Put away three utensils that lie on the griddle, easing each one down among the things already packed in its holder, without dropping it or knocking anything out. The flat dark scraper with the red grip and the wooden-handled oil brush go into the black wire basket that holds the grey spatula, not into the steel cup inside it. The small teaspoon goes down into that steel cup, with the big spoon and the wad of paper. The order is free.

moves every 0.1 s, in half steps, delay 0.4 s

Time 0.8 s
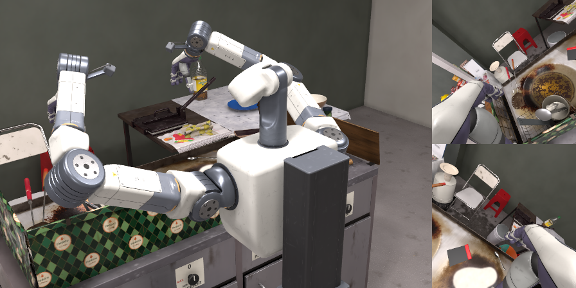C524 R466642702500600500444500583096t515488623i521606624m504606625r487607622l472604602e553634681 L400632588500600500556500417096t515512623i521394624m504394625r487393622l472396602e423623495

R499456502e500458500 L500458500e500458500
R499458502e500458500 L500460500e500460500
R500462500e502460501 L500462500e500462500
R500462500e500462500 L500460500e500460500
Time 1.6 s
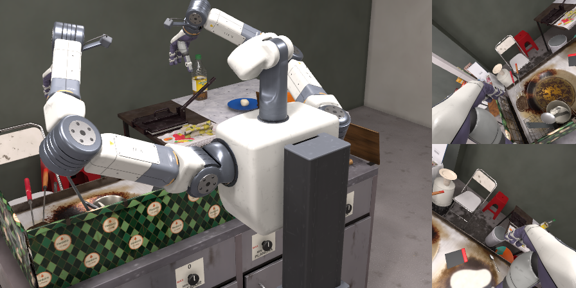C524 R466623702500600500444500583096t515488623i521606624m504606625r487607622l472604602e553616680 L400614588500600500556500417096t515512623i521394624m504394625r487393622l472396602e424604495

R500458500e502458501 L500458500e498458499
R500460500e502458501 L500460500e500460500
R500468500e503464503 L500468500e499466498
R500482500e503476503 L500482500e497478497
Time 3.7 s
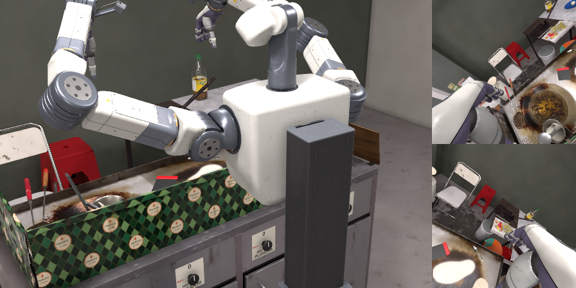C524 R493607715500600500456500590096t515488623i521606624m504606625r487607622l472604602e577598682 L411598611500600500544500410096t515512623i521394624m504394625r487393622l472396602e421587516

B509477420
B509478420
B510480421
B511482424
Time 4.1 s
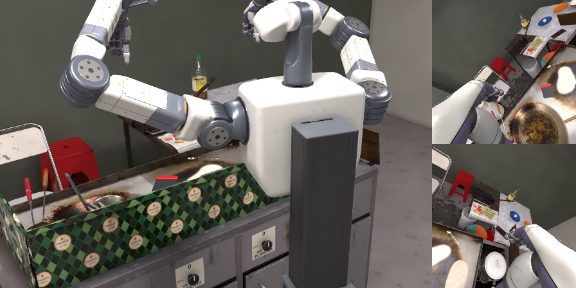C524 R535607728500600500476500597096t515488623i521606624m504606625r487607622l472604602e610598678 L433597644500600500524500403096t515512623i521394624m504394625r487393622l472396602e423587549

B511484429
B511486434
B509489440
B508491447
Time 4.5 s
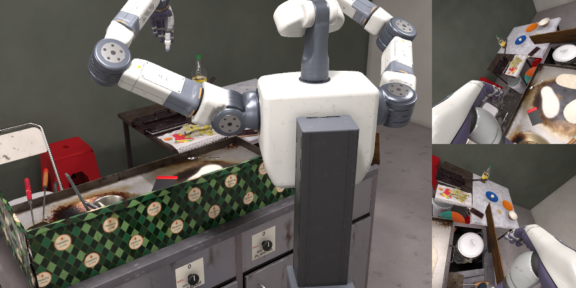C524 R583607734500600500500500600096t515488623i521606624m504606625r487607622l472604602e643598667 L464597677500600500500500400096t515512623i521394624m504394625r487393622l472396602e431587586

B507494457
B506495466
B504496475
B502498486
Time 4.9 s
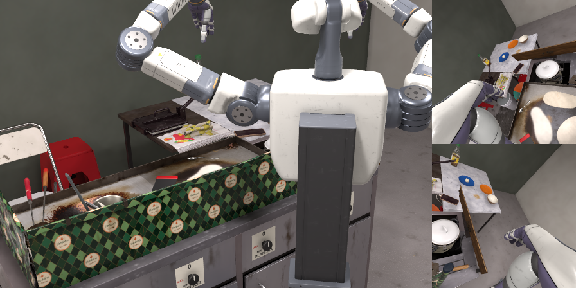C524 R622607731500600500520500598096t515488623i521606624m504606625r487607622l472604602e667598653 L493597699500600500479500402096t515512623i521394624m504394625r487393622l472396602e442587617

hold
hold
hold
hold
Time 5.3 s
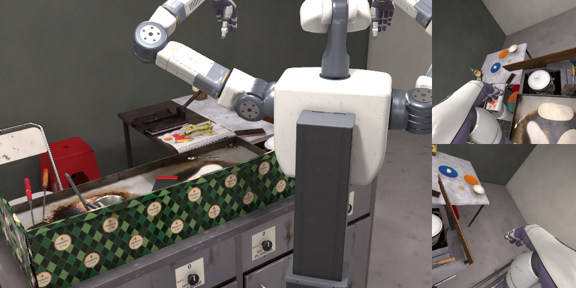C524 R641607726500600500531500595096t515488623i521606624m504606625r487607622l472604602e677598644 L510597708500600500469500405096t515512623i521394624m504394625r487393622l472396602e450587632

hold
hold
hold
Li499500500m500513500r500505501
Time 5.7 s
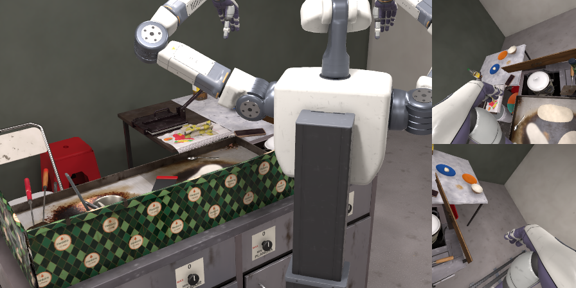C524 R641607725500600500532500595096t515488623i521606624m504606625r487607622l472604602e678598643 L510597708500600500468500405096t515512623i521394624m504394625r487393622l472396602e451587633

Li496500500m500539491r500528499l501515506
Li495500500m501557468r501560478l505546502
Li495500500m502547453r502559452l507564478
Lm502524459r504536447l506548454
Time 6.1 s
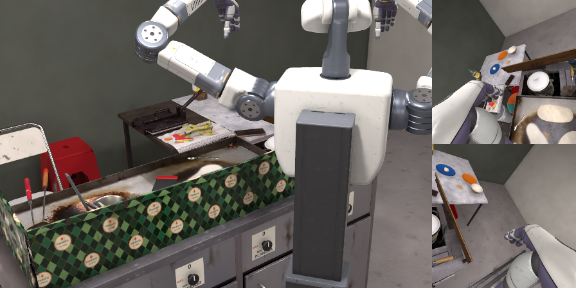C524 R642607725500600500532500595096t515488623i521606624m504606625r487607622l472604602e678598643 L511597709500600500468500405096t515512623i521394624m504394625r487393622l472396602e451587633

Ll503521458
Ll500500478
Lr500499497l500499493
Lr500500499l500499497
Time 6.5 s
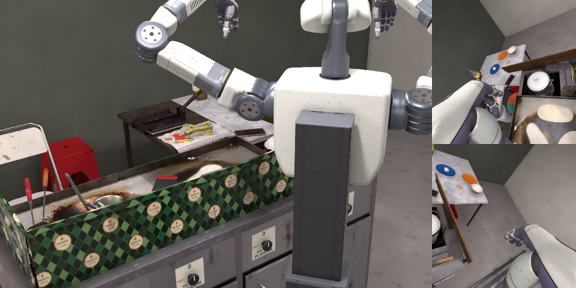C524 R642607725500600500532500595096t515488623i521606624m504606625r487607622l472604602e678598643 L510597709500600500468500405074t515512623i516395624m505450597r488451601l475441604e451587633

L493502504501496498500l501500498
L478508515499490496500
L455516530496480491500l501500499
L433530544493472486500
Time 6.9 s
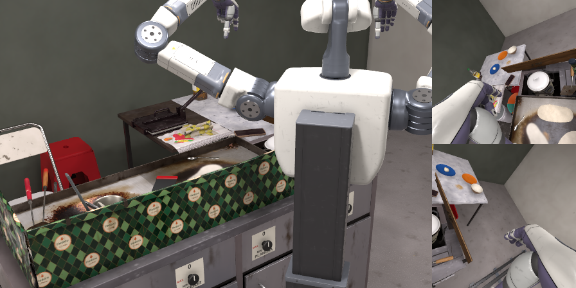C524 R642607725500600500532500595096t515488623i521606624m504606625r487607622l472604602e678598643 L510597709500600500468500405071t515512623i515395624m506456575r490460567l478461562e451587633

L411546555490462483500
L391566562487452480500
L377590567484444481500
L369618567480438482500
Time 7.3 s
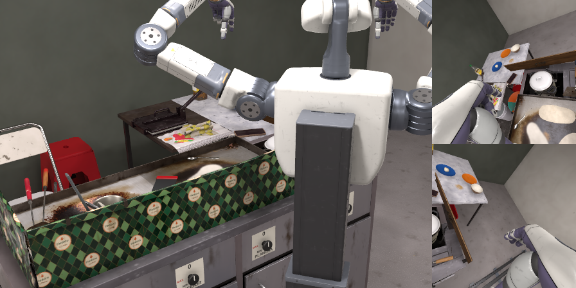C524 R642607725500600500532500595096t515488623i521606624m504606625r487607622l472604602e678598643 L506599711503600499475500403071t515512623i515395624m506456575r490460566l479461560e449589634

L368646562474434483500
L374674554469432486500
L383700544465432493500
L399718529463434501500e508596541
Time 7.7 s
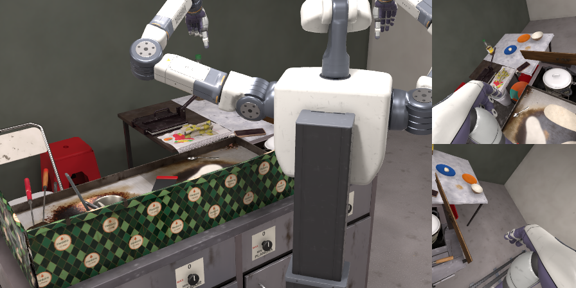C524 R642607725500600500532500595096t515488623i521606624m504606625r487607622l472604602e678598643 L485612724519598494507492401071t515512623i515395624m506456575r490460566l479461560e445602637

L420726512461438508500e517596546
L442722499459444516500e528592551
L459710489458450524500e538586553
L476692481463456532500e543580555
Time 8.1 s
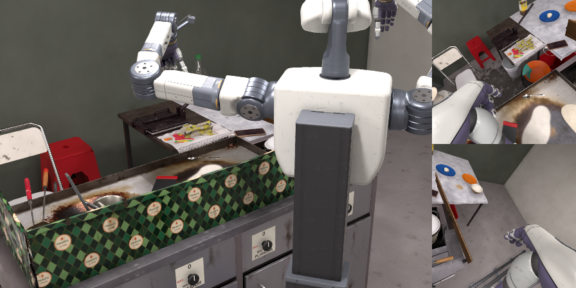C524 R642607725500600500532500595096t515488623i521606624m504606625r487607622l472604602e678598643 L460646735534593486549469419071t515512623i515395624m506456575r490460566l479461560e444620644

L487666478468464537500e548570554
L493640478471474540500e551562549
L496608482477482541500e552552547
L501582488483486541500e549542542
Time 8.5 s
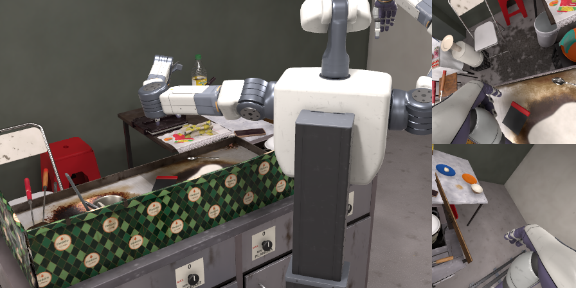C524 R642607725500600500532500595096t515488623i521606624m504606625r487607622l472604602e678598643 L446692735535590473579456457071t515512623i515395624m506456575r490460566l479461560e449639654

L502562492488490538500e547534535
L503542497492496531500e538526529
L502526501493498525500e533518523
L500516500497498518500
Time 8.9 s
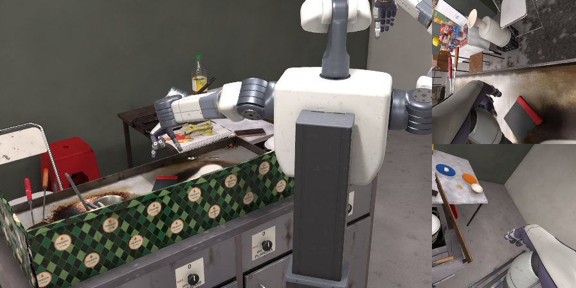C524 R642607725500600500532500595096t515488623i521606624m504606625r487607622l472604602e678598643 L443722731518590460595474483071t515512623i515395624m506456575r490460566l479461560e460652664

L500508500499500510500
L500504500
hold
hold
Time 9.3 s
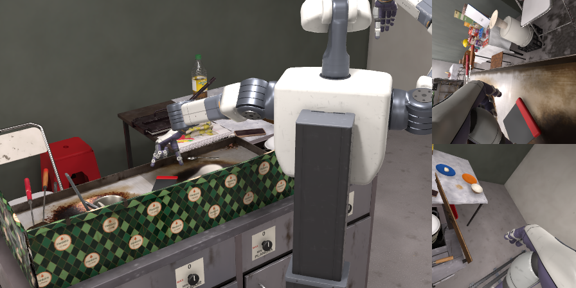C524 R642607725500600500532500595096t515488623i521606624m504606625r487607622l472604602e678598643 L443732729499589454599495488071t515512623i515395624m506456575r490460566l479461560e468658670

hold
hold
hold
hold
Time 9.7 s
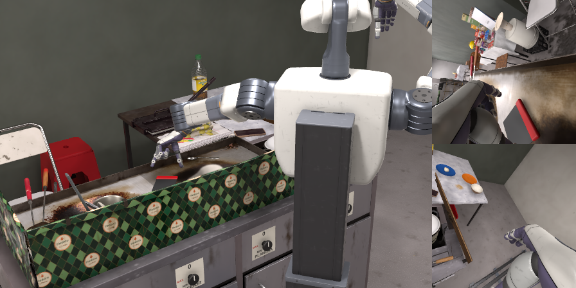C524 R642607725500600500532500595096t515488623i521606624m504606625r487607622l472604602e678598643 L443733730495588454599500488071t515512623i515395624m506456575r490460566l479461560e470659671

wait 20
L499514498
L499528498
L499536498
L498534499
L501530498
L501524498
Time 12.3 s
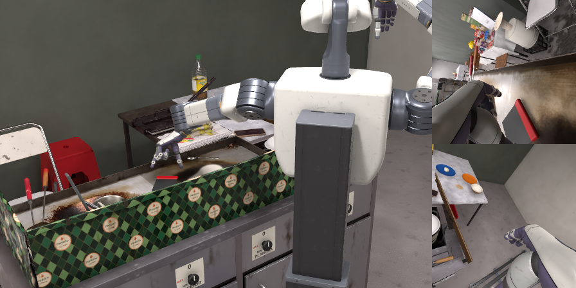C524 R642607725500600500532500595096t515488623i521606624m504606625r487607622l472604602e678598643 L443735729495588453599500488071t515512623i515395624m506456575r490460566l479461560e470659671

L500516500
L498510499
L500506500
hold
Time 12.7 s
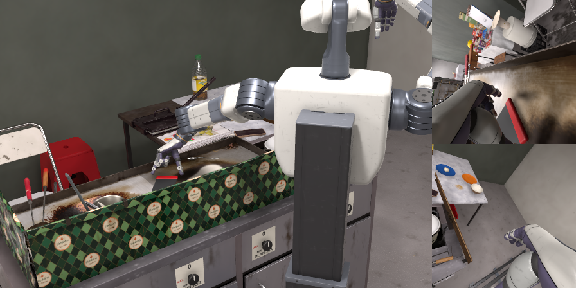C524 R642607725500600500532500595096t515488623i521606624m504606625r487607622l472604602e678598643 L443741729495588453599500488071t515512623i515395624m506456575r490460566l479461560e474663672

hold
hold
L500502500
L499506502
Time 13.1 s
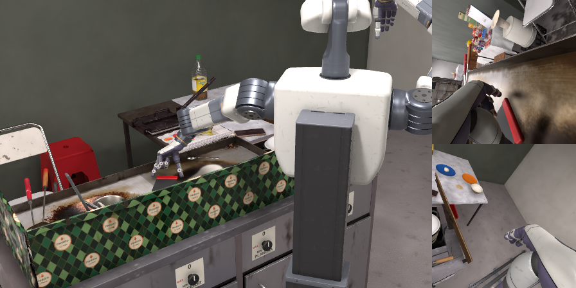C524 R642607725500600500532500595096t515488623i521606624m504606625r487607622l472604602e678598643 L443743729495588453599500488071t515512623i515395624m506456575r490460566l479461560e475664673

L501508502
L501510502
L500510500
L500510500
L500510500
L500500500
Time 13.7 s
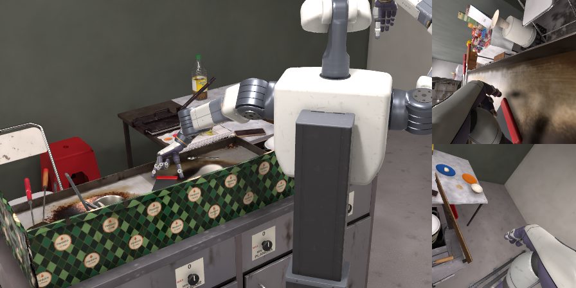C524 R642607725500600500532500595096t515488623i521606624m504606625r487607622l472604602e678598643 L443744729495588453599500488071t515512623i515395624m506456575r490460566l479461560e476665673

Li501500500
hold
hold
hold
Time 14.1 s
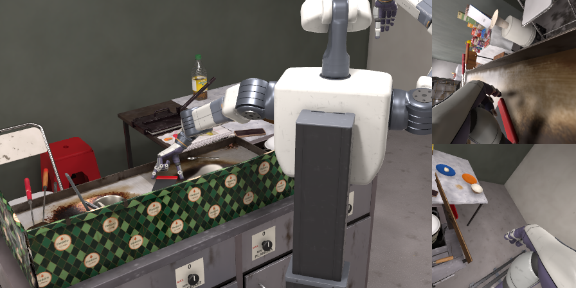C524 R642607725500600500532500595096t515488623i521606624m504606625r487607622l472604602e678598643 L443746729495588453599500488072t514513623i514394623m506456575r490460566l479461560e478666674

hold
hold
Lt501499500
hold
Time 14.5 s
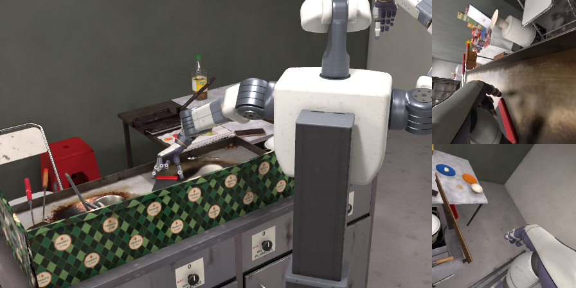C524 R642607725500600500532500595096t515488623i521606624m504606625r487607622l472604602e678598643 L443746729495588453599500488072t515513623i515395623m506456575r490460566l479461560e478666674

Li501500500
hold
hold
L498500499498500501500i500501500
L499500498t501489502i500511503
